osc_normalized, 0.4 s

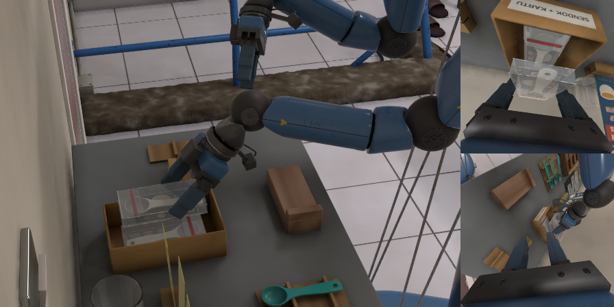R 453 -188 215, 37 67 -65, 32 57 76, 38. L 661 16 113, 67 -4 -74, 6 100 0, 82. Base. Camera 875 1126 1025, -23 -78 -59, -96 29 -1

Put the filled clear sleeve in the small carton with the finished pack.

[0.000, 0.000, 0.000, 0.000, 0.000, 0.000, 0.18, 0.004, 0.001, -0.133, 0.002, -0.006, 0.000, -0.70, 0.000, 0.000, 0.000]
